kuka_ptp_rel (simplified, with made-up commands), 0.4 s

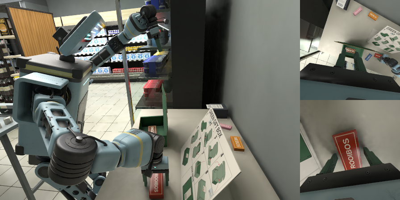R joints 88 66 -95 106 -106 69 -34, 419 -371 18, 0 0 -100, -97 22 0, 80. L joints 139 8 -80 51 -84 108 -144, 572 82 536, 25 -4 -97, -16 -99 0, 25. Torso joints 466. Base. Camera 338 -903 604, 14 93 -35, 98 -18 -7

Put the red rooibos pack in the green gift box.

R: PTP_REL {A1 -0.21, A2 -0.08, A3 0.02, A4 -0.09, A5 -0.12, A6 -0.11, A7 0.01}
R: GRIP(40.3)
L: PTP_REL {A1 0.02, A2 0.01, A3 0.01, A4 0.05, A5 0.01, A6 0.01, A7 0.04}
